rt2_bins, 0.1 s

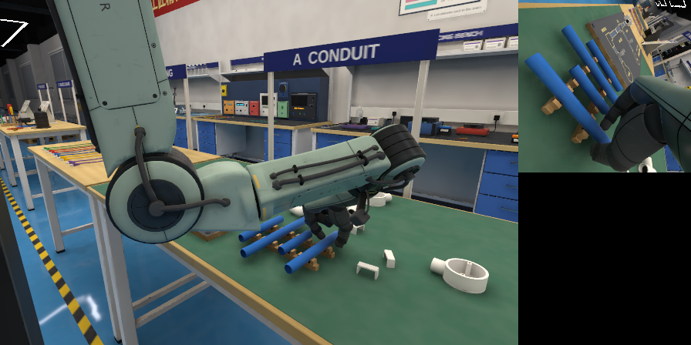R 468 100 30, 33 17 -93, -38 92 4, 12, tips 20 35 149, 20 79 150, 8 52 90, -13 48 80. Camera 90 -350 337, 40 87 -27, 91 -42 -1

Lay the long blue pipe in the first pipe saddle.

0 128 128 128 128 128 128 240 128 130 128 129 127 128 128 128 128 128 128 128
